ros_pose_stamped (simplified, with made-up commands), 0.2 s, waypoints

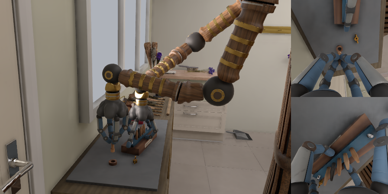R 608 29 46, 0 0 -100, -100 -6 0, 47, tips 0 -34 162, 143 0 160, 0 33 162, -146 0 158. L 621 273 128, 0 -1 -100, -67 -74 1, 8, tips 0 13 179, 13 0 179, 0 -14 179, -14 0 179. Base. Camera 67 1138 568, 41 -88 -24, -90 -43 3
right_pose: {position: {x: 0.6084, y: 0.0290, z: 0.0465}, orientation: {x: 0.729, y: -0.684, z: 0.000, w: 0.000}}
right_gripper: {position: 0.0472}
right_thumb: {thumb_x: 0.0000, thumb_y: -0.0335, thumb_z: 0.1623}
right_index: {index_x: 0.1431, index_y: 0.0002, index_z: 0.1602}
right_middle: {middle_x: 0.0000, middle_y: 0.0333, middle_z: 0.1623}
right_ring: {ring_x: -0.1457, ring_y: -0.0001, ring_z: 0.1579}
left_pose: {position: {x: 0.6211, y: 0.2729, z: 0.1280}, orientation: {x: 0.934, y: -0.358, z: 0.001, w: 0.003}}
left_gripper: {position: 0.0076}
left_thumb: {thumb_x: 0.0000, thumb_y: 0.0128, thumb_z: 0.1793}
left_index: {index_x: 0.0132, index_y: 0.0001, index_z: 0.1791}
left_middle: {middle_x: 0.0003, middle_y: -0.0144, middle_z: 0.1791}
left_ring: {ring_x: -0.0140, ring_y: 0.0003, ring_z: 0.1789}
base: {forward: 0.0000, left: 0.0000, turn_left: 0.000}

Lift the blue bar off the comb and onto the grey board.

right_pose: {position: {x: 0.6078, y: 0.0292, z: 0.0456}, orientation: {x: 0.729, y: -0.685, z: 0.000, w: 0.000}}
right_gripper: {position: 0.0419}
right_thumb: {thumb_x: 0.0000, thumb_y: -0.0285, thumb_z: 0.1634}
right_index: {index_x: 0.1470, index_y: 0.0002, index_z: 0.1564}
right_middle: {middle_x: 0.0000, middle_y: 0.0283, middle_z: 0.1634}
right_ring: {ring_x: -0.1459, ring_y: -0.0001, ring_z: 0.1579}
left_pose: {position: {x: 0.6214, y: 0.2729, z: 0.1280}, orientation: {x: 0.934, y: -0.358, z: 0.001, w: 0.003}}
left_gripper: {position: 0.0000}
left_thumb: {thumb_x: -0.0010, thumb_y: 0.0066, thumb_z: 0.1757}
left_index: {index_x: 0.0063, index_y: -0.0008, index_z: 0.1754}
left_middle: {middle_x: -0.0008, middle_y: -0.0044, middle_z: 0.1739}
left_ring: {ring_x: -0.0055, ring_y: 0.0000, ring_z: 0.1748}
base: {forward: 0.0001, left: -0.0001, turn_left: 0.000}
